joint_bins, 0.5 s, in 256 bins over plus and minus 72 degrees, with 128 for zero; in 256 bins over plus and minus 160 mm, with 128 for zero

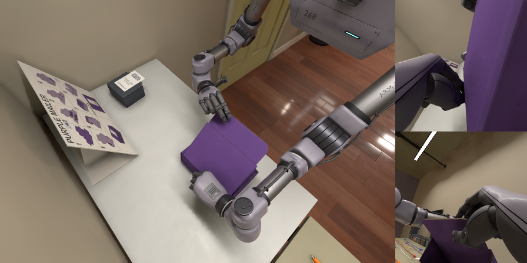R joints -18 18 118 122 -51 -69, 368 -75 214, 25 92 -30, 46 15 87, 21, tips 15 29 124, 22 66 125, 5 65 125, -11 40 66, -27 38 60. L joints 33 -8 56 62 -88 -90, 537 -15 65, -3 -51 -86, 4 86 -51, 0, tips 15 -41 124, 21 -51 126, 5 -49 125, -12 -41 61, -27 -39 55. Torso joints 556. Base. Camera 718 121 746, -39 -35 -85, -72 69 4

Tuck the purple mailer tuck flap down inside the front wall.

128 128 126 131 126 123 15 128 134 128 128 122 128 128 121 128 128 128 128 128 128 128 128 128 128 128 128 128 0 128 128 128 128 128 128 128 128 128 128 128 128 128 128 128 128 128 128 128
